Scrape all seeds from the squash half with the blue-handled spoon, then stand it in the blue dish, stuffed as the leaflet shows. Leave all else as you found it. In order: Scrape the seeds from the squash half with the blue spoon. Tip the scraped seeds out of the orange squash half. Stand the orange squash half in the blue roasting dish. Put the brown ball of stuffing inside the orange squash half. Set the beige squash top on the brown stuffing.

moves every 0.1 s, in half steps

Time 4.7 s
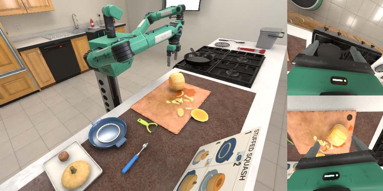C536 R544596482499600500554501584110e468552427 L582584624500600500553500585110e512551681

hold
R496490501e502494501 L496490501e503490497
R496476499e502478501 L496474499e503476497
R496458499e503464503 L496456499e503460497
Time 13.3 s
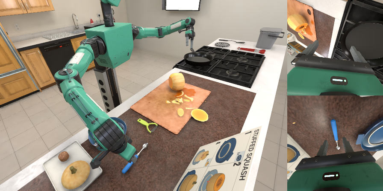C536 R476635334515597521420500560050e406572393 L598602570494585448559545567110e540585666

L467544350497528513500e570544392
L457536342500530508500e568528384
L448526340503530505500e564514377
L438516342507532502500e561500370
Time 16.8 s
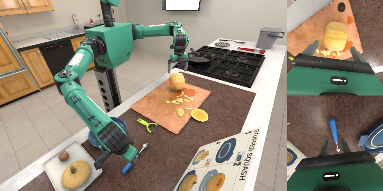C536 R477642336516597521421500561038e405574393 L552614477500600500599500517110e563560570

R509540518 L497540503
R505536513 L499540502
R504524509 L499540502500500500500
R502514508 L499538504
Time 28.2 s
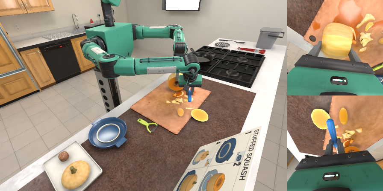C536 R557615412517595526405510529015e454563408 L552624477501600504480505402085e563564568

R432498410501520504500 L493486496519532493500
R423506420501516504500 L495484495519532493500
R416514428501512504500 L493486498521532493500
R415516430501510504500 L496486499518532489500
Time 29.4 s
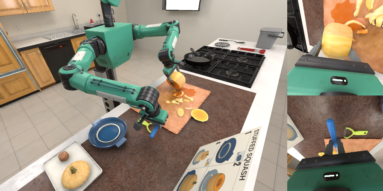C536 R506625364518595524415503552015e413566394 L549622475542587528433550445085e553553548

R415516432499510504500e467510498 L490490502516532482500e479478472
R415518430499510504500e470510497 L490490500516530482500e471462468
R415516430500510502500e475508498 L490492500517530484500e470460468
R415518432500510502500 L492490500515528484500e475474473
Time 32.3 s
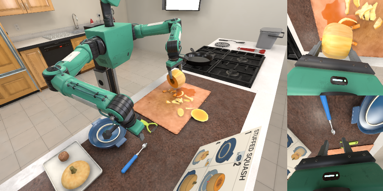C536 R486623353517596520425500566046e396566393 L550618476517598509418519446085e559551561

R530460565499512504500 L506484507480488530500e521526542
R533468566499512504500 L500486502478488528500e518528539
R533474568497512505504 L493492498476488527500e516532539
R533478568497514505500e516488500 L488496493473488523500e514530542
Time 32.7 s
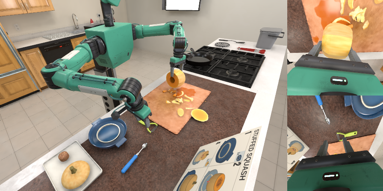C536 R493617367515597517431499572050e396564393 L550617476496600493422492438085e563557572

R534476570497514505500e520482499 L483498490470488522500e512536542
R532476570499514504500 L481500488470490522500e512542538
R534478570499512504504 L479500489470490522500e510542541
R534478570497512505500 L481500488468490522500e508548539
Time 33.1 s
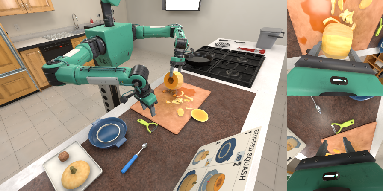C536 R500613380514598513439498579054e399560393 L546618473482594471430467437085e566565581

R534478570497514505500 L481500488468488522500e506548542
R534476570497514505500 L481500488468488522500e504548540
R534478570497514505505 L481498488468488522500e501550539
R534478570497512505500 L481498488468490522500e498554535
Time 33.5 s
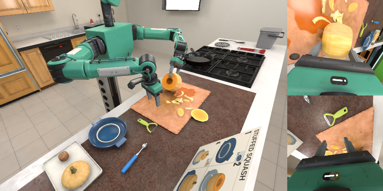C536 R507609394511599509447498585059e405557393 L543620469471581449443443441085e567575590

R531478569497512505500 L481498490468490522500e496556534
R533476568497514505500 L483498490468488520500e494556532
R534478570499514504504 L481496490468488522500e490562535
R534478570499514504500 L481498490468490522500e487564530
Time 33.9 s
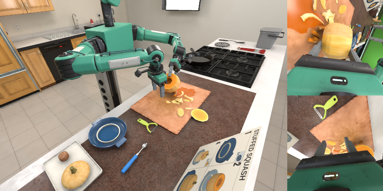C536 R514605408509599507456498590063e414554395 L539620466465563431457423452085e566586597

R532476570497514505500 L481496490466490523500e484562529
R532476570498512507500 L483496490466488523500e481564525
R533478568498512507504 L484496492466488523500e477572522
R533478568497514505500 L484496492468490522500e472578519
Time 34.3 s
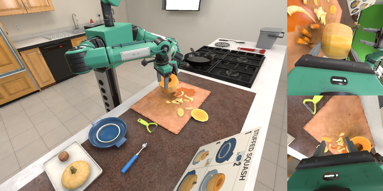C536 R521600422505600504465498594067e425549397 L536621464463540416474409468085e562599603

R533478568497514505500 L482496492468490522500e466580514
R531478569497514505500 L481496490466490523500e459588510
R531478569497514505505 L481496490466490523500e448598507
R531478569497514505500 L484496492466488523500e435608502
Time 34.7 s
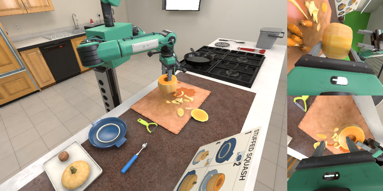C536 R528596436501600501475499597072e437545402 L533620461465515407491401488085e554616606

R530478565497512505500 L486496495470488520500e425608498
R519486543 L489498499481494513500e443576495
L494494499491498506500e472536495
Le490514494
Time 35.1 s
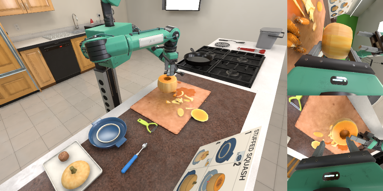C536 R532594443499600500479500598072e445542406 L532621461469502405499400498085e545629606

L494492499496500501500e493512496
Le491510496
hold
hold
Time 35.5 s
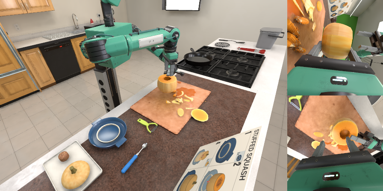C536 R532594443500600500479500598072e445542406 L532621461469502405499400498085e545629606

R503530503
R511560503
R514576505500502498500 L498494500
R512570505
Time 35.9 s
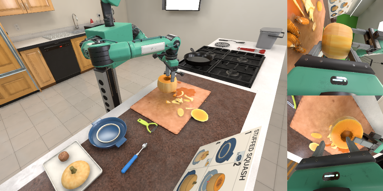C536 R534606443500600500480500598072e447547406 L532621460469502405499400498085e545629606

R503560505
R499552504
R497548503
R498544500
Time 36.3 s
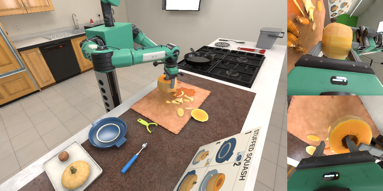C536 R534618444500600500480500598072e448554406 L532621461469502405499400498085e545629606

R498528500
hold
hold
R497498503500500500460
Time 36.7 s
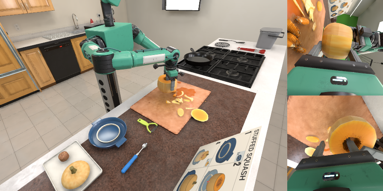C536 R534620443501600500480500598072e449556405 L532621461469502405499400498085e545629606

R499498502500500500460
R499498502500500500460
R499498502500500500460
R499496502500500500490
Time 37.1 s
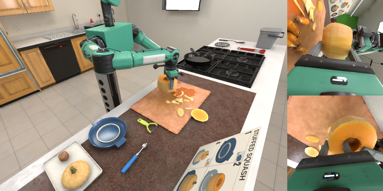C536 R535621443501600499479501598043e449556405 L532621460468503405500400497085e545629606

R497496503500500500490
R497496503502500501490
Re505498503 L496494501492500500500
hold
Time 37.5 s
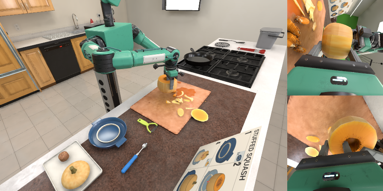C536 R534621443500600498479502598043e449555406 L532621460468502405500400498085e545629606

L496492501492498500500
L497490503492498500500
hold
L496492501
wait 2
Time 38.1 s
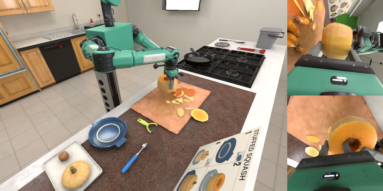C536 R535621443500600497479503598042e449554406 L532621460469501405500400498085e544630606

hold
hold
R499494502
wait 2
R497494503
hold
L497494503498500500525
Le497504497
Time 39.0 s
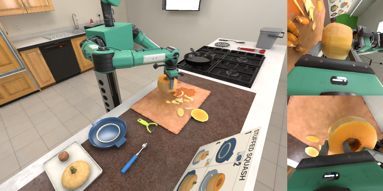C536 R534621443500600499479501598042e449555406 L532620461469502405500400498097e545630606

R499494502504502499500
hold
hold
hold
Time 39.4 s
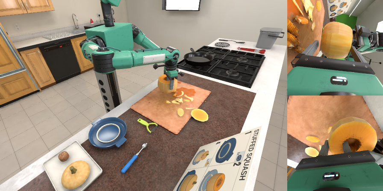C536 R534621443501600499479501598042e449555406 L532620461469501405500400499110e544630606

hold
hold
hold
R478492470 L504498524
R458494436 L511498547e493504539
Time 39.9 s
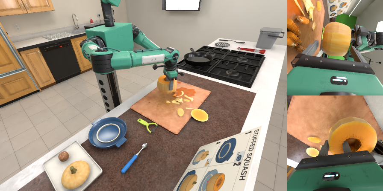C536 R532621439501600499479501598042e447555405 L533621464469500405501400499110e544631607

R439496420 L514494558500500498500e492500549
R434496424 L513488554e493498547
R427496427 L515484554e496494544
R419498431 L515476552e498490542
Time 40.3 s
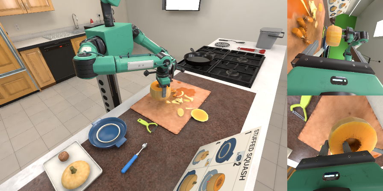C536 R519622423501600499479501598042e431556398 L536618475469501405500400499110e543630618

R412498435 L514470550e501486539
R407498439 L512468549e501484539
R405498441 L514466548e503482536
R405498441 L513466544e502482533
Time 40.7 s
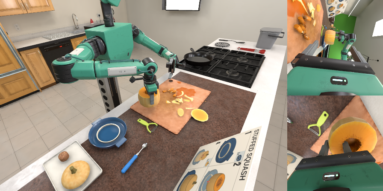C536 R500623409501600499479501598042e410558394 L540612484469501405500400499110e543625627

R405500439 L507478529e500490518
R405500439 L501490512e499498504
R407500439 Le499502496
R407500439
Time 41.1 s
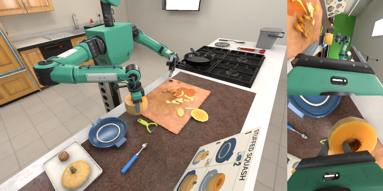C536 R480624395501600499479501598042e389560394 L540610486469501405500400499110e543624630

R407498439
R405498441
R405498441
R407500440
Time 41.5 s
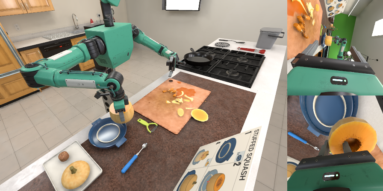C536 R461625381501600499479501598042e370564398 L540610486469501405500400499110e543624630

R407498440
R414498445
R444496466
hold
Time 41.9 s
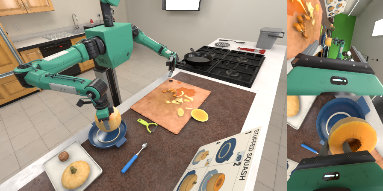C536 R446627371501600499479501598042e358566403 L540610486469501405500400499110e543624630

R501490504
hold
hold
hold
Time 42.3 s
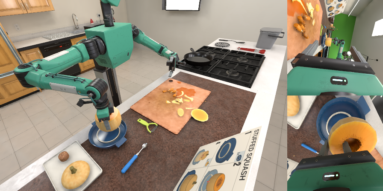C536 R447626371500600499480501598042e358566403 L540610486469501405500400499110e543624630

hold
L499498504
hold
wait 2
R489506488496500501500
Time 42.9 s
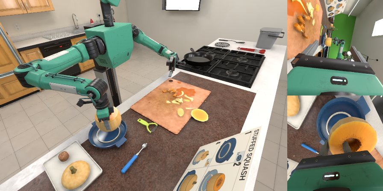C536 R447626371500600499479501598042e358566403 L540610486469501405500400499110e543624630

R479518472493500504500
R477528473495500503500
R486530485497500503500
R493526498 L499498504
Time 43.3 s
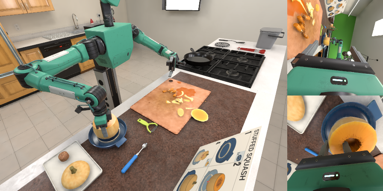C536 R443634366498600493479506598042e357567403 L540610486469501405500400499110e543624630

R497518503
R499510504
R499508504
R499502504
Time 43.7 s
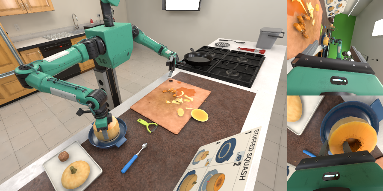C536 R443637366498600494479505598042e358567403 L540610487469501405500400499110e543624630

hold
hold
R499500502500500500526
hold
hold
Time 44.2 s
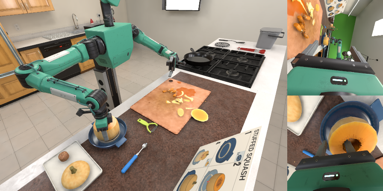C536 R443638366498600494479505598067e358567403 L540610487469501405500400499110e543624630

R499496504
R499496504
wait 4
R500498502
hold
hold
hold
R501458504
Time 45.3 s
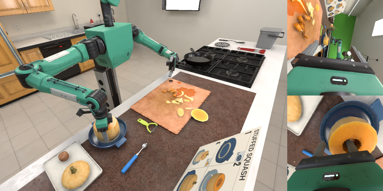C536 R443638366498600494479505598068e358567403 L540610487469501405500400499110e543624630

R496422501
R473418492
R446442480504500499500
R420470468506500499500
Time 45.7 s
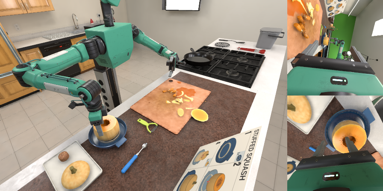C536 R438624364499600495479505598068e353566405 L540610487469500405500400500110e543624630

R403490458506500499500
R396504455504500499500e452516530 Le500502500
R396512455504500499497
R399518457
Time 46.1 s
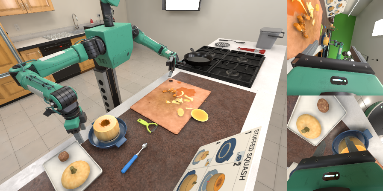C536 R418624354500600499479501598065e343569412 L540610487469501405500400499110e543624630

R397524457
R399528457500500500500
R406528459
R438518476
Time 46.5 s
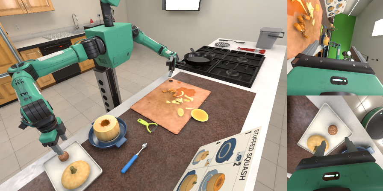C536 R397630344500600500479500598065e337570416 L540610487469501405500400499110e543624630

R477504491
hold
hold
hold
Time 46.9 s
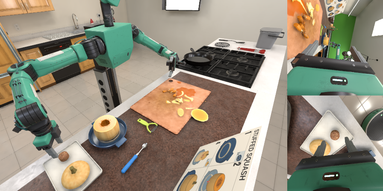C536 R394631343500600500479500598065e336570417 L540610487469500405500400499110e543624630

hold
R502526501
R504554501e512504491
R504564501
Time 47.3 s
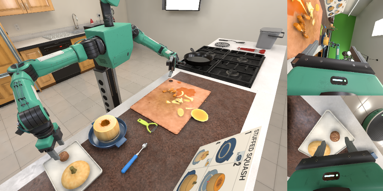C536 R395637343500600500479500598065e337570416 L540610487469500405500400500110e543624630

R502552501
R499530504
R499508504
hold
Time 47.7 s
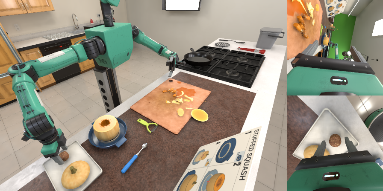C536 R395644343500600500479500598065e338570415 L540610487469501405500400499110e543624630

R500498502498500500460
R500498502500500500460
R499498502500500500460
R499496502500500500490
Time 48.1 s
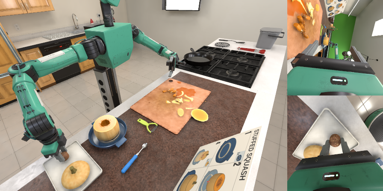C536 R395645343500600500479500598036e338570415 L540610487469501405500400499110e543624630

R499496504500500500490
R501496504500500500490
R500496502500500500490
hold
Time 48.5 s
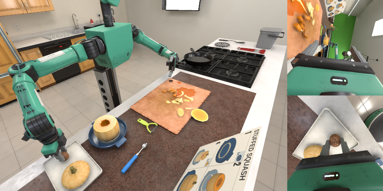C536 R395644343500600500479500598036e338570415 L540610487469501405500400499110e543624630

hold
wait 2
R506454509
R518414516
R542406535
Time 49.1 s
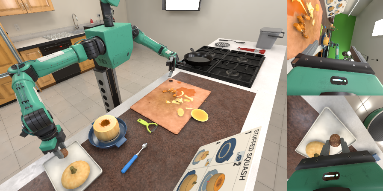C536 R397636344500600500479500598035e337570416 L540610486469501405500400499110e543624630

R562424551
R578438557
R583446560
R586454563
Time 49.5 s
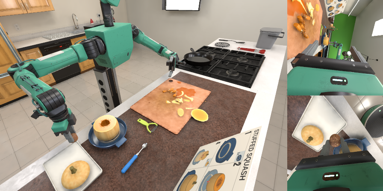C536 R411623355500600499479501598035e339569415 L540610487469500405500400499110e543624630

R586464565
R589478569
R589490569
R591498568
